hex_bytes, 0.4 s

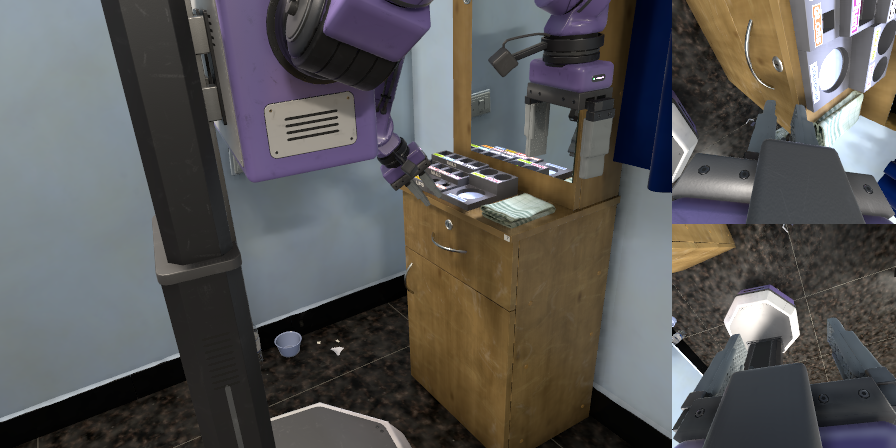R 276 240 677, 0 100 0, 33 0 -95, 94. L 168 458 1116, 57 81 15, 82 -57 -2, 20. Base. Camera 1159, -4 41 91, 100 9 0

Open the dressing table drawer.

800800800800800800000850542A786D494E4C4C8B800800800
